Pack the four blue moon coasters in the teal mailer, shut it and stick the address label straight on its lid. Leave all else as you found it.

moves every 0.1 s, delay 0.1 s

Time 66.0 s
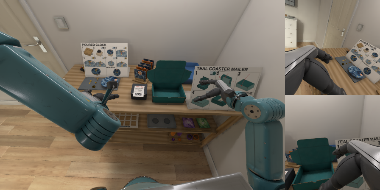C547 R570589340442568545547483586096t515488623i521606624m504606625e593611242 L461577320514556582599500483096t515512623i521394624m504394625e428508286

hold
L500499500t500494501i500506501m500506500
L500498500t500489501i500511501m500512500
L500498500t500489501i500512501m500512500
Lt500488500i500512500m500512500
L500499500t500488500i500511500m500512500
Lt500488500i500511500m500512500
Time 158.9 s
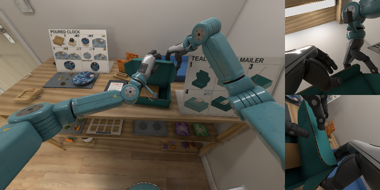C547 R541577375504600507450496586054t515513624i521581625m504581625e588568303 L519565361552533579495593464023t516472624i522435625m504435625e427570285

L478495487495499499500e475494495
L467496492489497498500e469487495
L460496496485495498500e466482493
L458497498483494498500e466481492
L459499500483494497500e469480491
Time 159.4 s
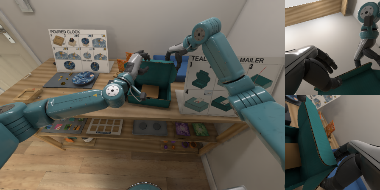C547 R541577375504600507450496586054t515512624i521581625m504581625e588568303 L504563356550544575500586449024t515473624i522434625m504434625e414566281

Rt501500500 L462503504483495497500
L465504508483495497500
L468506511482495497500
L470508513482496497500
L470508514482496497500e488478496
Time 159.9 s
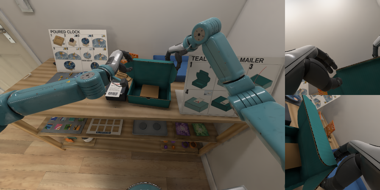C547 R541577375504600507450496586054t515512624i521581625m504581625e588568303 L485566359547563562511566426024t515473624i522434625m504434625e401557277

L470509515482495497500e489478496
L472510515483495497500e492479497
L474511515483496496500
L478512517482496497500
Rt502500500 L484514519482496497500
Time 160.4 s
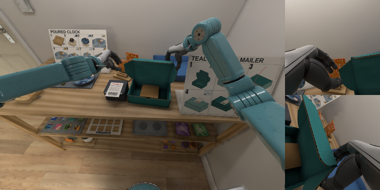C547 R541577375504600507450496586055t515512624i521581625m504581625e588568303 L469573367548577542522535409024t515473624i522434625m504434625e397545275

L493516522482496496500
L498518523483495496500
L500516520486496497500
Rt501501500 L500513515489497498500
L500507508494498499500
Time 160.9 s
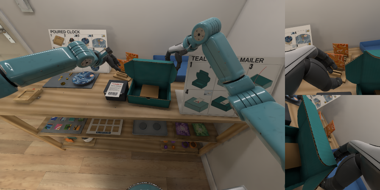C547 R541577375504600507450496586055t516512624i521581625m504581625e588568303 L467580376551583524529510405024t515473624i522434625m504434625e404542281

L500503503498499500500
hold
L500500500
hold
Rt501502500 L505500500500499500500
L514500500501498499500
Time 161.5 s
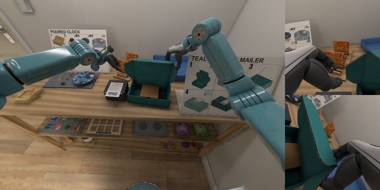C547 R541577375504600507450496586055t515512624i521581625m504581625e588568303 L467582377551583522531506405024t515473624i522434625m504434625e408542283

L520501501501498499500e512498506
L520501503t500496500i499502500m500501500
L516499504t500499500
L512500503t500496500i500504500m500504500
L507500502t499496500i500504500m500504500
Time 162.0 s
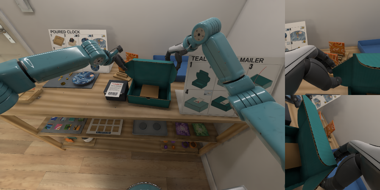C547 R541577375504600507450496586054t515512624i521581625m504581625e588568303 L476582378551583523533506406021t516471624i521435625m504435625e413542286

Li500505500m500504500
Lt500497500i500505500m500504500
Rt500501500 L500500501t500497500i500505500m500504500
Lt500497500i500505500m500504500
Lt500497500i500505500m500504500
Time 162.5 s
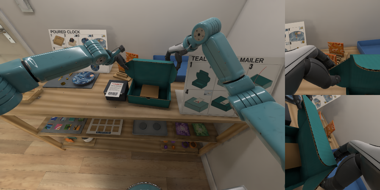C547 R541577375504600507450496586054t515512624i521581625m504581625e588568303 L478582379551583523533506406008t515465624i521443625m504442625e415542287

Lt500496500i500505500m500504500
Lt500496500i500505500m500504500
Lt500496500m500505500
L500500499500499500500t500499500m500499500
R499500499t501501501 L501500497498494499500t500495498i500505498m500500499
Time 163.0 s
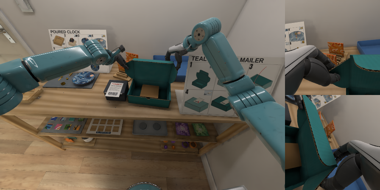C547 R541577375504600507450496586054t515512624i521581625m504581625e588568303 L478582379551583523533506406000t515462625i521447626m504447625e415542287

R498501497 L502500495495489498500t501491497i499507497m500501499
L504500494494486497500t501490496i499507497m500502499
R499500499t502502500 L504500493494486497500t501490497i499508497m500503499
R499500500501500500500 L505500493495486497500
R499500499 L505500493495486496500
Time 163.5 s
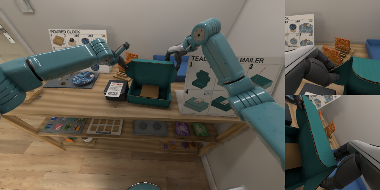C547 R540577374504600507450496586054t514513625i521581625m504581625e588568303 L478582376549583527552497415000t515461624i521448626m504446625e417541288

R499500499t502501499 L506500493495485495500e510495503
R498500499 L507500494495485495500
R497500499501500500500 L507500494495485495500
R496499499 L507500494496485495500
R497499499501500500500 L508500494497484495500
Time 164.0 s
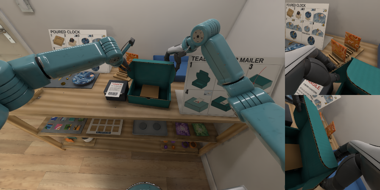C547 R539578374504600508450495586054t514512624i521581625m504581625e588569302 L481582373548581535574484435000t515461624i521448626m504446625e424540290

R497499499501500500500t503501500 L509500495497484494500
R496499499 L509500495497484494500
R495499499501500500500 L510500495498484494500
R495500499 L510500496498483494500
R495500499 L510500496498484493500
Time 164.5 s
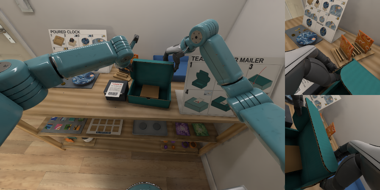C548 R538577373504599510449494586055t514511624i521581625m504581625e588569302 L484582372544578544587475458000t515462624i521448626m504446625e430541291

R494500499 L510501497498487490500e511501502
R494500500t504502501 L509501498499490487500e503502501
Rt504503501 L506501499500494490500
hold
Rt505505500 L504500500t503489497m500506498
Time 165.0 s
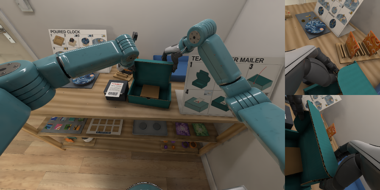C547 R536577373504599510449493586056t514510625i521581625m504581625e587569303 L487582371546572552589461476002t515462624i521447626m504444626e434542292

hold
Rt505505500
Rt505505500
R499500500501501500500t505505500
R498500496505501499500t505506500 L503502497503502497500
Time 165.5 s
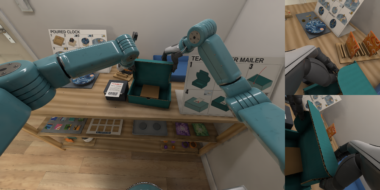C547 R536577373504599510449493586055t515511624i521581625m504581625e587570303 L487582371545572552589461476002t515463625i521447626m504444626e434542292

R497501491509501498500 L502505493508502496500
R495502487512500497500 L501507490510501496500
R495502486513500498500 L501508489511501496500
R496503486513500498500 L502509490511502496500e484522495
R496504487513500498500 L502509490511502496500e485529493
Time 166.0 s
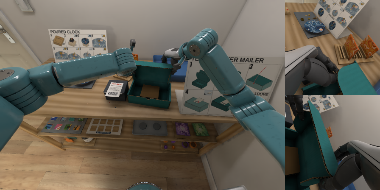C547 R535577369507596528449479583055t516512625i521581625m504581625e592574299 L486584368547562563588463470002t515463625i521447626m504444626e427545291

R495506485514500498500t503505500 L501512489513502495500e485536490
R495509481516500498500 L501516487517502495500e484543486
R495512479518500498500t503505500e515518477 L501518486518502494500e487551482
R495513480518500497500 L501519487517502494500e491555477
R496512483516500497500 L501518489514502497500e495547478
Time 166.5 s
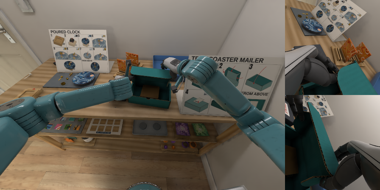C547 R534581361510584554448458574053t516513625i521581625m504582625e599583289 L485589362551540576586468460003t516463625i521447626m504444626e420564285

R497511487513500498500 L500515492511502501500e498535481
R498510490511500498500 L500514494510502503500t501489496m501508496e500527484
R498510490511500498500t503503500 L500513494510502504500e500524484
R499508493508500498500 L500510496506502503500e501517489
L501506498e500508494
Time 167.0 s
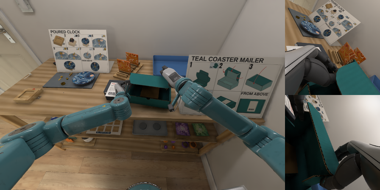C547 R533585355512569571445445563053t516514625i521581625m504582625e603590279 L484595359550526583586480454001t515462624i521447626m504445625e419582276

Rt502502499 L502503499500501500500e500502498
L502503499
Rt502501500
hold
Rt501501500
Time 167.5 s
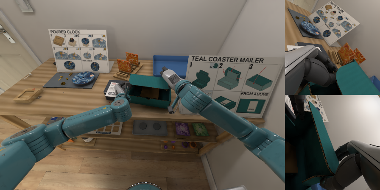C547 R533585354513568572445444562053t516513624i521581625m504582625e604591278 L484595359550525583586481454001t515462624i521447626m504445625e420584274

hold
Rt501501500
hold
hold
hold
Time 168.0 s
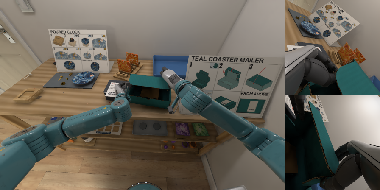C547 R533585354513568572445444562054t515512624i521581625m504582625e604591278 L484595359550525583586481454001t515462624i521447626m504445625e420584274

R500500500
R503500500 Lt501491497i499508497
R506499500 Lt501492498m500506498
R508497499499501501500 Lt501493498i499507498m500505498
R509493498497503502500t501502500i500499500
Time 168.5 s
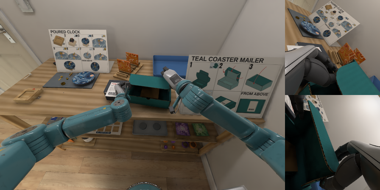C547 R535585354513569571446445563055t516512624i521581625m504582625e605590277 L484595359550525583586481454001t515462624i521448626m504445625e420584274

R508486498493506505500m500499500 Li499506498
R507480497490509507500t500501500
R504480497488511508500t499500500
R500483498488512508500t499500500 Lt501493498i500503499
R498486500488511508500i500499500m500499500
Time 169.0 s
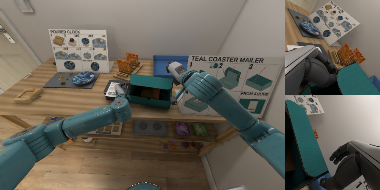C547 R538577352514582556463452579052t516514624i521581625m504581625e598588285 L484595359550525583586481453001t515463624i521449626m504446625e420584274

R496489501487511508500
R495492501487511509500
R492493501488511508500t500501500
R490496501488511508500i500499500m500499500
R487498500488511508500t499500500i500499500
